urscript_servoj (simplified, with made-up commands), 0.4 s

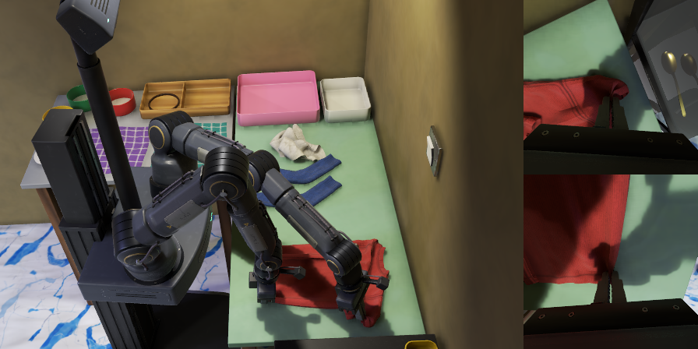R joints -16 49 -19 120 -3 20 -1, 354 -159 15, -11 8 -99, 13 -99 -10, 3. L joints -35 96 -6 26 -18 57 20, 618 -193 16, 24 -7 -97, -38 -93 -3, 4. Torso joints 535. Base. Camera 527 -1093 1368, -12 72 -68, 99 11 -6
right: servoj([-0.2734, 0.8570, -0.3242, 2.0914, -0.0502, 0.3483, -0.0231])
right: rq_move(247)
left: servoj([-0.6042, 1.6742, -0.1035, 0.4502, -0.3157, 0.9969, 0.3556])
left: rq_move(247)
set_torso([0.535])
set_base([0.000, 0.000, 0.0000])

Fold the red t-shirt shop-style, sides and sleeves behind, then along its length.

right: servoj([-0.2793, 0.8597, -0.3274, 2.0913, -0.0524, 0.3489, -0.0219])
right: rq_move(255)
left: servoj([-0.6018, 1.6687, -0.1032, 0.4607, -0.3135, 0.9934, 0.3619])
set_base([0.000, 0.000, 0.0004])
